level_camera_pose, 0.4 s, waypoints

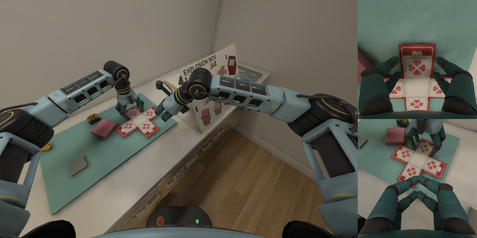R -76 358 344, -61 76 22, 34 0 94, 0, tips 19 -2 130, 19 7 131, -19 5 130, -19 -5 130. L -241 442 438, -4 100 6, 72 -1 69, 70, tips 19 43 131, 19 -43 131, -19 -43 131, -19 42 131. Base. Camera 1280, 0 75 66, 100 0 0
R481590336439576522534500594000t500500500i500500500m500500500r500500500 L440610359496600506572499569070t500500500i500500500m500500500r500500500 B500500500

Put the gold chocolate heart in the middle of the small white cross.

Rt500525483i500462469m500464470r500536470 L439606359496600506572499569076t500503500i500497500m500497500r500504500
